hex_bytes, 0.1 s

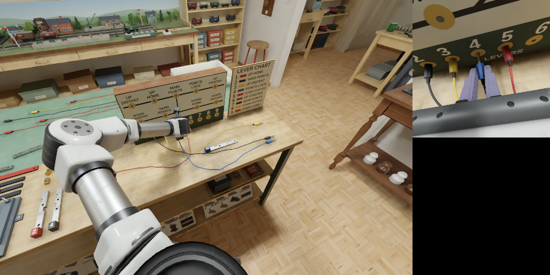R -158 606 645, -28 70 65, 91 -1 41, 14. Base. Head -12 45. Camera 664, 0 71 71, 100 0 0

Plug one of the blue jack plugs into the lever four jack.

82C80082C800800800FFF800800800800800
